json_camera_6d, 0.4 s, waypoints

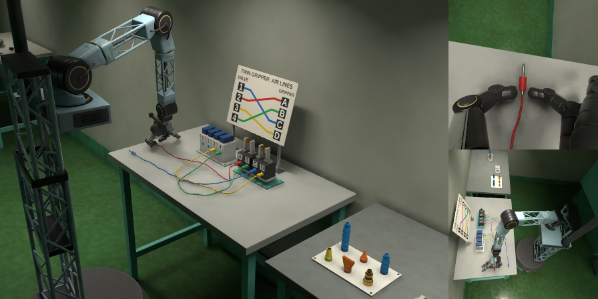R -361 -38 2754, -27 60 75, 73 -39 57, 18, tips 0 -23 157, 30 123 158, 0 18 159, -30 123 159. Base. Camera 1116, 0 -91 -41
{"arm": {"position": [-0.361, -0.038, 2.754], "rotation": [-0.630, -0.703, 0.331, 0.728, -0.386, 0.566], "gripper": 0.018, "thumb": [0.000, -0.023, 0.157], "index": [0.030, 0.123, 0.158], "middle": [0.000, 0.018, 0.159], "ring": [-0.030, 0.123, 0.159]}, "base": [0.000, 0.000, 0.000]}

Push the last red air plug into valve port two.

{"arm": {"position": [-0.361, -0.028, 2.758], "rotation": [-0.630, -0.703, 0.331, 0.728, -0.387, 0.566], "gripper": 0.023, "thumb": [0.000, -0.024, 0.158], "index": [0.030, 0.126, 0.156], "middle": [0.000, 0.022, 0.160], "ring": [-0.030, 0.125, 0.157]}, "base": [0.000, 0.000, 0.000]}
